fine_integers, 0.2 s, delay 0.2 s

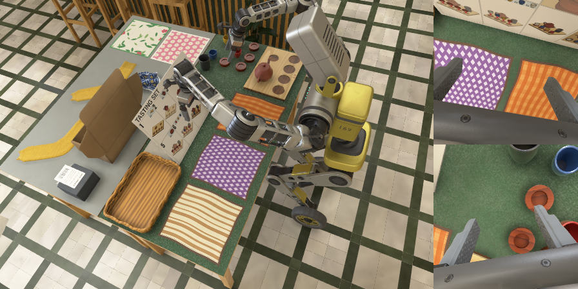R 552 -191 126, 32 19 -93, 51 -86 0, 74. L 520 237 220, 0 0 -100, 0 -100 0, 110. Base. Camera 34 868 1186, 29 -44 -85, -91 -40 -10
55183,-19103,12555,-28853,-7834,-5587,7430,51995,23748,22002,-31414,-5,-11,11000,0,0,0

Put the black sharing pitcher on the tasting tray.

62739,-18898,12045,-29050,-7418,-5592,8030,51996,23752,21991,-31420,-5,1,11000,-25,-1,0
